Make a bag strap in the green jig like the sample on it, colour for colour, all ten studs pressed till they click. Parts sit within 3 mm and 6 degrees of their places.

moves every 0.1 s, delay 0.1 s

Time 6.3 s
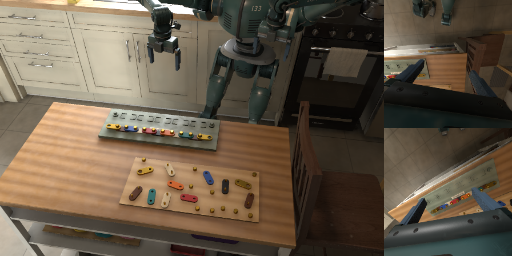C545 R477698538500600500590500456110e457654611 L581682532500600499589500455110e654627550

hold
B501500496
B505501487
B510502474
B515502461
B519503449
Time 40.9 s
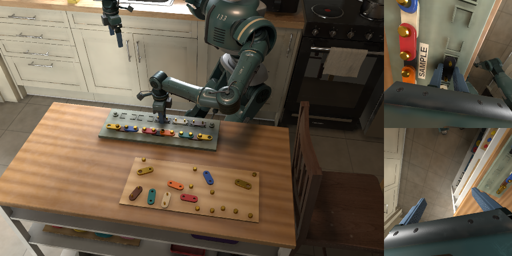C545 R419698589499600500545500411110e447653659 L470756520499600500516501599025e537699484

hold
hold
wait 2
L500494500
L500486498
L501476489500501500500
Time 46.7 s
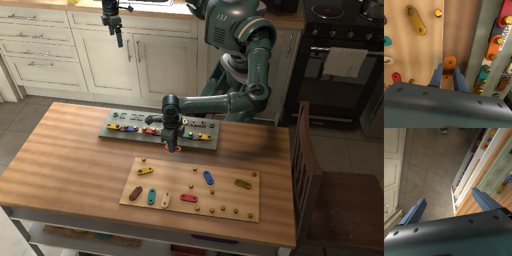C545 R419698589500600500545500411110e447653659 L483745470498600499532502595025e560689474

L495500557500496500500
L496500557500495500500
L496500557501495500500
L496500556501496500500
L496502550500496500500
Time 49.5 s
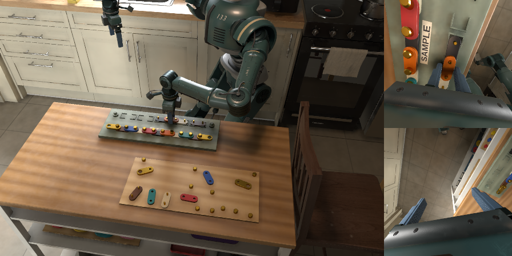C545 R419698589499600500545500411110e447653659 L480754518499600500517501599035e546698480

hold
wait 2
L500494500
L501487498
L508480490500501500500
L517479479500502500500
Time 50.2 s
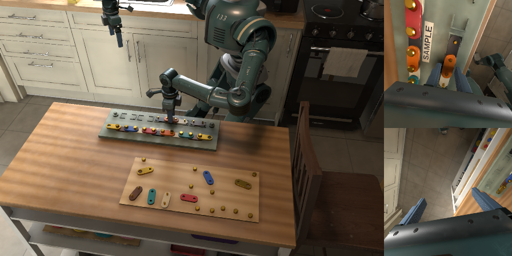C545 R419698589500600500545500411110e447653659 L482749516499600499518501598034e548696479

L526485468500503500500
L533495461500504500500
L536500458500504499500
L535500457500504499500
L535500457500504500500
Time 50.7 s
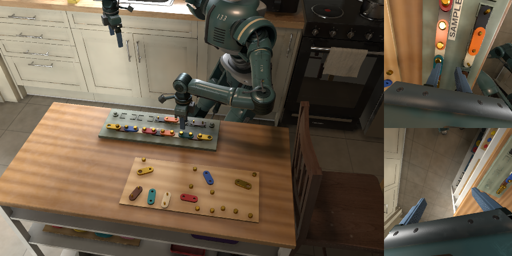C545 R419698589500600500545500411110e447653659 L498746496499600499524501597034e570690474

L536500457500504500500
L536499458500504500500
L535499458500504500500
L536500457499504500500
L536500457500504500500
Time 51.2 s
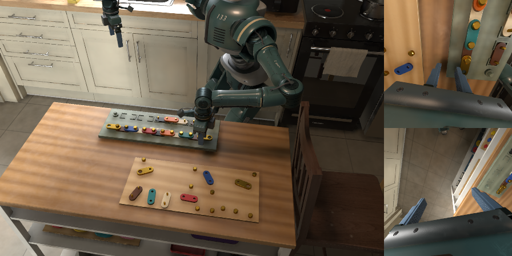C545 R419698589500600500545500411110e447653659 L516745474498600499531501595034e592683476

L536500457500504500500
L535500458500504500500
L535500458500504500500
L536500457500504499500
L535500458499504499500
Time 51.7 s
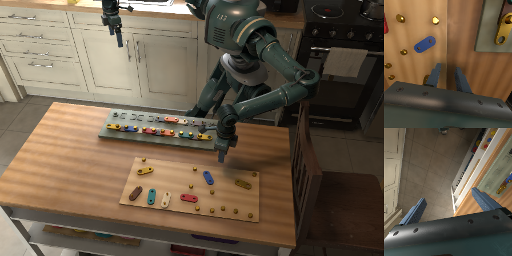C545 R419698589500600500545500411110e447653659 L533746453498600500537501593034e603678479

L534501459499504500500
L531506464500504500500
L526511470500504500500
L516514481500503500500
L507513492500502500500
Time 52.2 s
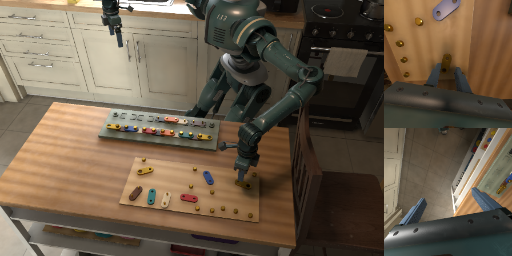C545 R419698589499600500545500411110e447653659 L549750433498600500544501590034e606676481

L502508498
L500503500499501500500
L500500500
hold
hold
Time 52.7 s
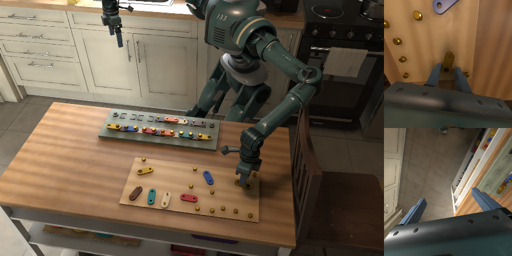C545 R419698589499600500545500411110e447653659 L550751433498600499545502589034e606676481

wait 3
L499506500
L498512500
L499515500
L500514500500501500500
L500511500
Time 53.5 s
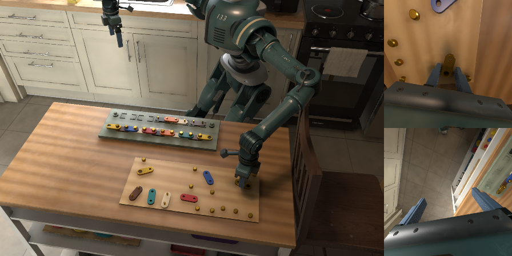C545 R419698589499600500545500411110e447653659 L549757433498600499546502589034e604678480

L500508500
hold
hold
L500500500500500500466
hold
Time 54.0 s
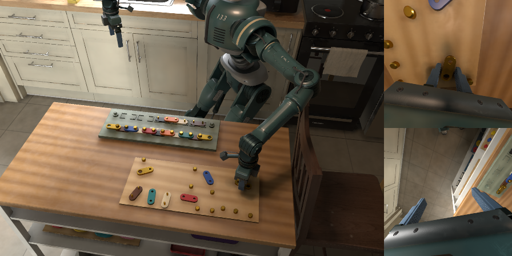C545 R419698589499600500545500411110e447653659 L549759433498600499546502589029e603678480

hold
hold
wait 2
L500494500
L499486502
L496475508500498500500
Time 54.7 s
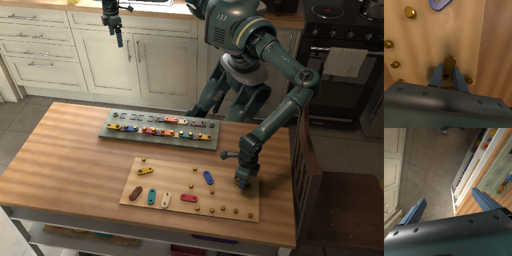C545 R419698589499600500545500411110e447653659 L549757433498600499546502589025e604678480

L493468518500497500500
L487473532500496500500
L483483543500495500500
L480493549501495500500
L480498551501495500500
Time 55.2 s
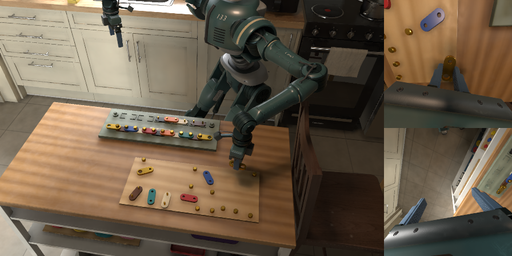C545 R419698589500600500545500411110e447653659 L542745451498600499539502592025e609673483

L480500551501495500500
L480500551501495500500
L480500551500495500500
L480500552500495500500
L480500552501495500500
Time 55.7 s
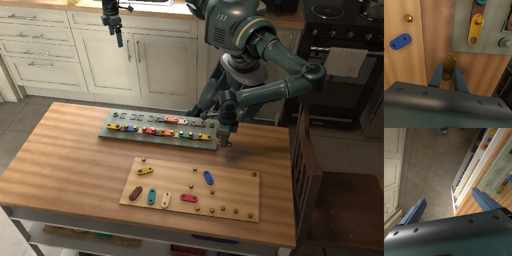C545 R419698589499600500545500411110e447653659 L532745478498600499531502595025e607675481

L480500551501495500500
L479500551500495500500
L479500551500495500500
L482502546501494500500e466519490
L485504538501494500500
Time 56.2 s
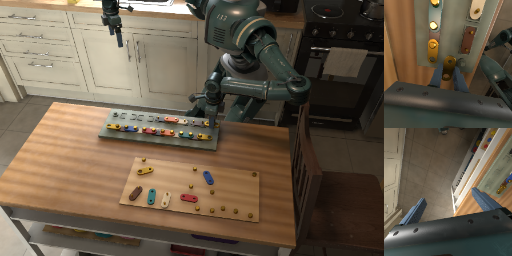C545 R419698589499600500545500411110e447653659 L522746505499600499522501598025e592685476

L491508523500496501500
L497511511500497500500
hold
L500502500
hold
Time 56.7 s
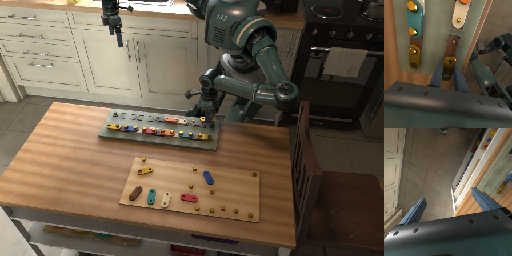C545 R419698589499600500545500411110e447653659 L520749511499600499517501598025e586688475

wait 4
L500503500
L500505499500500501500
L500507499
L500507500
L500508501
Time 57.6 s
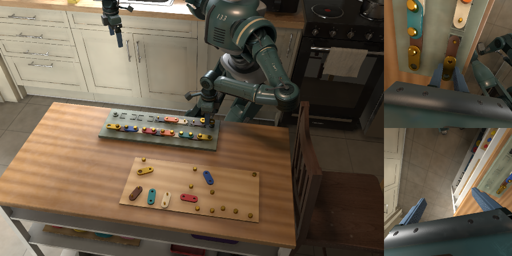C545 R419698589499600500545500411110e447653659 L520751511498600499517501599025e587689475

L500508500
L500506500
L500504500
L500502500
hold
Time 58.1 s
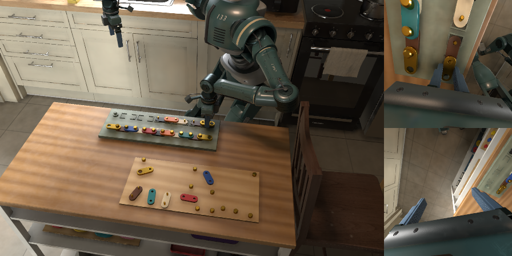C545 R419698589499600500545500411110e447653659 L520754511498600500517501598025e586690475

hold
L500501500500500500510
L500501500500500500509
hold
hold
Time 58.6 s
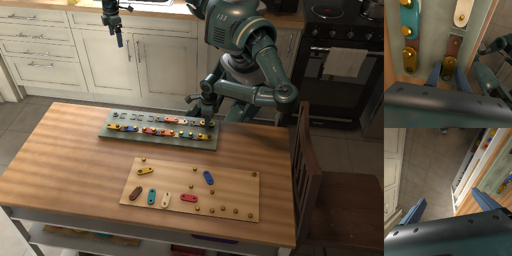C545 R419698589499600500545500411110e447653659 L520755511498600499517501598034e586690475

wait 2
L500493500
L501486498500500500490
L506480489
L513477478
L521483468
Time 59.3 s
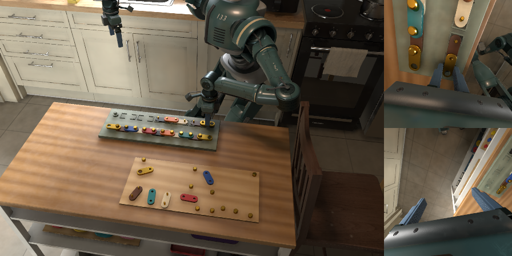C545 R419698589500600500545500411110e447653659 L521750509498600499517501598024e589687475

L525493461
L527500458
L527500458
L528500458
L528500458
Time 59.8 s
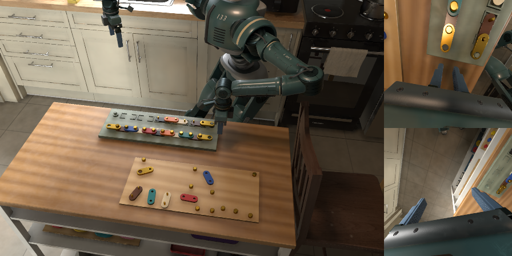C545 R419698589500600500545500411110e447653659 L535745487498600500517501599024e610672483

L528500458
L527500458e514493511
L527500458
L527500458
L527500458
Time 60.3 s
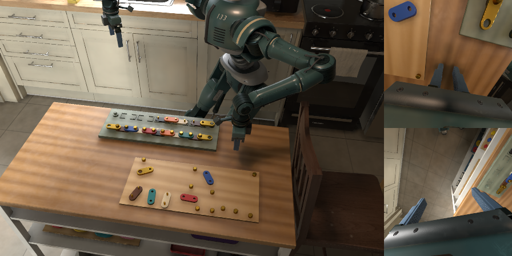C545 R419698589499600500545500411110e447653659 L547745467498600500517501599024e617668488

L526501459
L525506462
L521512468
L513514480
L506512491
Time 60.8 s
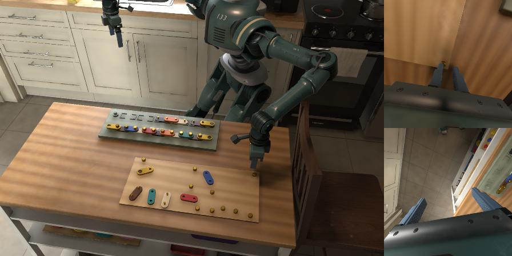C545 R419698589499600500545500411110e447653659 L560748446497600500517501599024e618667489

L501507498
L500503500
hold
hold
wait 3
L500506500
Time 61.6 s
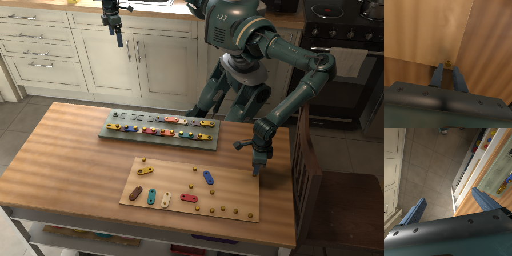C545 R419698589499600500545500411110e447653659 L562751444498600499517501599024e617667488

L500512500
L500515500
L500514500500500499500
L500511500
L500508500
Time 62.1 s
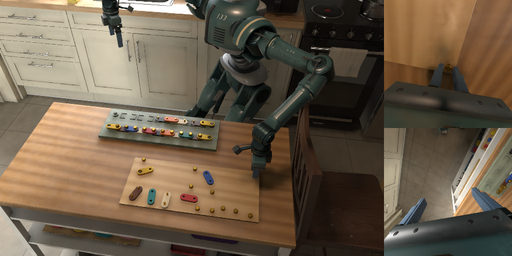C545 R419698589499600500545500411110e447653659 L562758444499600499517501598024e615669487

hold
hold
hold
L500500501500500500476
hold
L500500500
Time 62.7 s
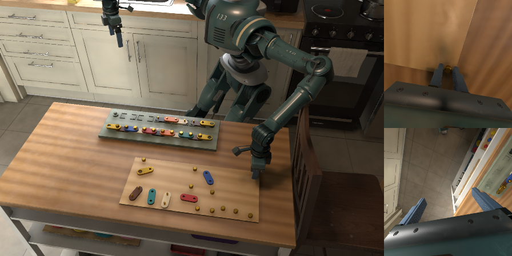C545 R419698589499600500545500411110e447653659 L562759444499600499517501598016e614669486

hold
hold
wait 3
L500494500
L499486501
L494475507
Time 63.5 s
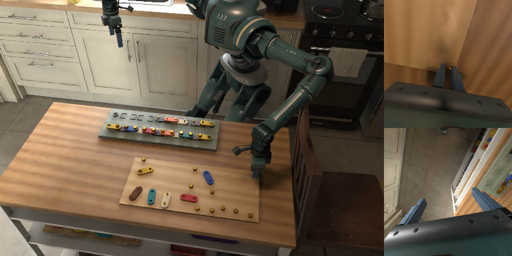C545 R419698589499600500545500411110e447653659 L562756444498600499517501598014e615668487

L488469516e510496508
L480473528
L473483537
L469493542
L469498543
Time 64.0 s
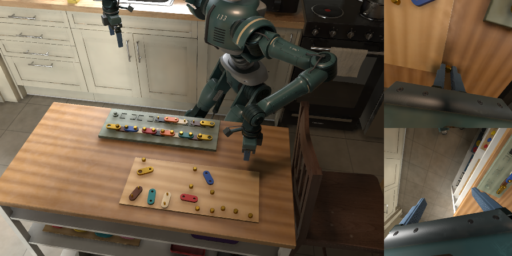C545 R419698589499600500545500411110e447653659 L552745457499600499517501598014e618667489

L469500544
L469501545
L468501544
L468501545
L468500545
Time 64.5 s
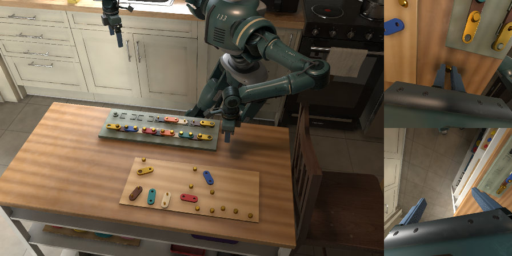C545 R419698589499600500545500411110e447653659 L536745481499600499517501598014e611671484

L469500544
L469500544
L469501544500499501500
L471502541e457524489
L476504534
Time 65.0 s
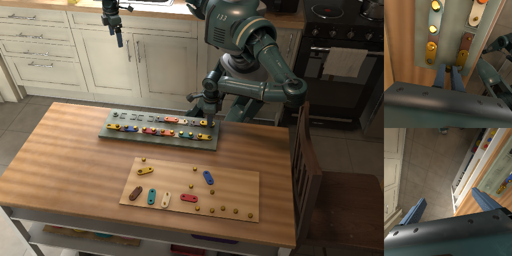C545 R419698589499600500545500411110e447653659 L519746506498600499517501599014e588687475

L485507521
L495511509
L499508501
L500503500
hold
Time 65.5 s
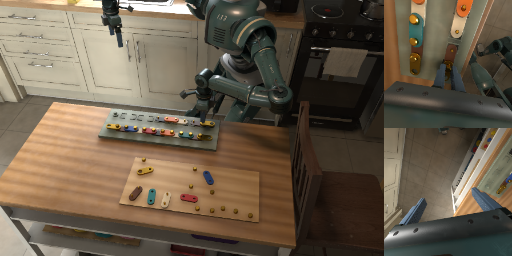C545 R419698589499600500545500411110e447653659 L515749512498600499517501599014e581691474

hold
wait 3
L500503500
L500505500
L500506500500501500500
L500506500
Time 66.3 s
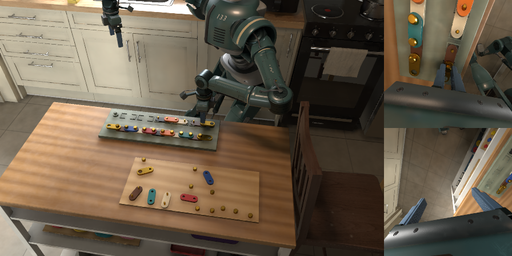C545 R419698589499600500545500411110e447653659 L515750512498600499517501599014e581691475

L500505500
L499503500
hold
L500501500
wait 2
L500501500500500500510
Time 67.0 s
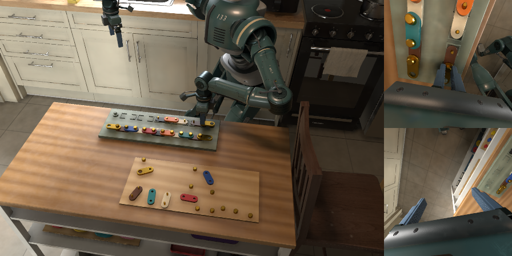C545 R419698589499600500545500411110e447653659 L515752512498600499517501598014e581692475

L500501500500500500509
hold
hold
L500496500
L500490500
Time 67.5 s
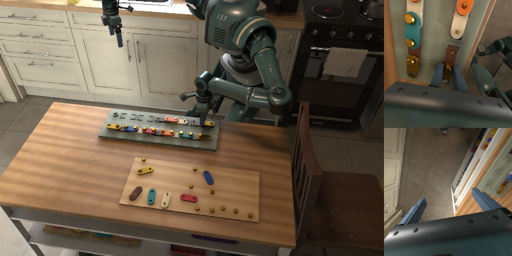C545 R419698589499600500545500411110e447653659 L515752512498600499517501598023e581692475

L500489500500500500477
L500494500
hold
hold
hold
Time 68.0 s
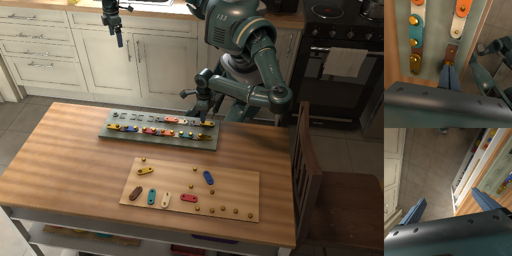C545 R419698589499600500545500411110e447653659 L515749512498600499518501598000e581691474

hold
L500502500
L500506500
L500509500
L500510500
